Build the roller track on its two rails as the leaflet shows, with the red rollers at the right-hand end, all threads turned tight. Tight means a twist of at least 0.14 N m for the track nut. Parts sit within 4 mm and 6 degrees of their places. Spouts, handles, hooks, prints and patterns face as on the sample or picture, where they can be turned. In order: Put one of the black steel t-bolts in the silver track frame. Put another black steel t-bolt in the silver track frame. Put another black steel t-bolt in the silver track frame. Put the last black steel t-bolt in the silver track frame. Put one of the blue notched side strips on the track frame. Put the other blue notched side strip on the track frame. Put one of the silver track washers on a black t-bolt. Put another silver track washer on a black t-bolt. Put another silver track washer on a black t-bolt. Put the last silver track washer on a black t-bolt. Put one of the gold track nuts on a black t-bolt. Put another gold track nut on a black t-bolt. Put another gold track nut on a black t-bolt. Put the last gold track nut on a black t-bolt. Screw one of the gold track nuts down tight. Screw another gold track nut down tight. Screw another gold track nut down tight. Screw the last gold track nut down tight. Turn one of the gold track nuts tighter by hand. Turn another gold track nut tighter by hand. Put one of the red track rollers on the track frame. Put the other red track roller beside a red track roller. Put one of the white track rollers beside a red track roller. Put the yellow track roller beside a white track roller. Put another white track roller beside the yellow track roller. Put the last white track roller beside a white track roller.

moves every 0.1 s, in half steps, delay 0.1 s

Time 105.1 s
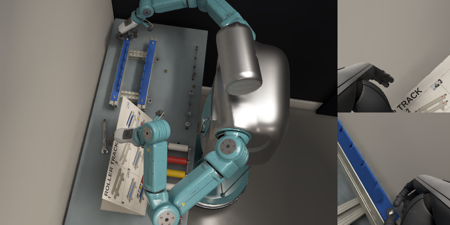C565 R463878525500600500402500478015t517525607i517567608m506544569e555810534 L476807361500600500599500487096t515512623i521394624m504394625e509803300

hold
Rm500500502
hold
Rm500500501
hold
R503486497500498500500
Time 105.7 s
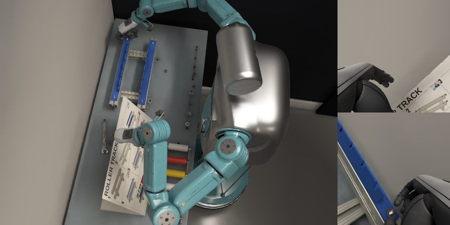C565 R463878525500600500402500478016t517525607i517569608m506544574e555810534 L476807361500600500599500487096t515512623i521394624m504394625e509803300

R505460491500496500500
R519444471500486500500e519468518
R540444439500472500500
R558462412501460499500
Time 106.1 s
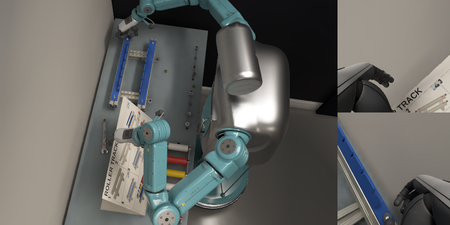C565 R465871523500600500404499474016t517525607i517569608m506544574e557806536 L476807361500600500599500487096t515512623i521394624m504394625e509803300

R566482397500452500500
R570496393499448499500
R571500391499448499500
R571504388499448499500
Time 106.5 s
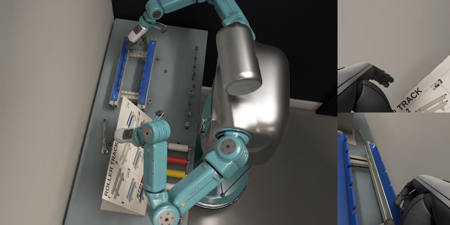C565 R479866502500600500417500444016t517525607i517569608m506544574e564803539 L476807361500600500599500487096t515512623i521394624m504394625e509803301

R572508390500448500500
R571516391500448500500
R570526393499448499500e478520488
R568530391499450499500
